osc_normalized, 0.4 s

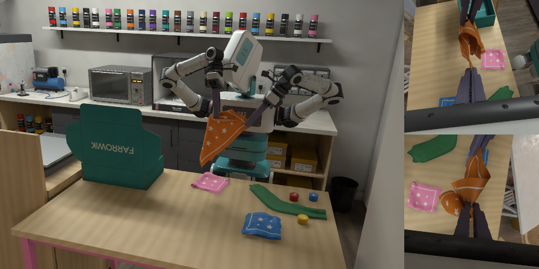R 468 -59 396, 36 17 -92, 93 -3 36, 8. L 473 75 375, 1 -59 -81, -100 -1 0, 2. Base. Camera 1767 224 747, -92 -24 -32, -27 96 4

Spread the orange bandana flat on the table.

[0.000, 0.000, 0.000, 0.000, 0.000, 0.000, 0.37, 0.000, 0.000, 0.000, 0.000, 0.000, 0.000, 1.00, 0.000, 0.000, 0.000]
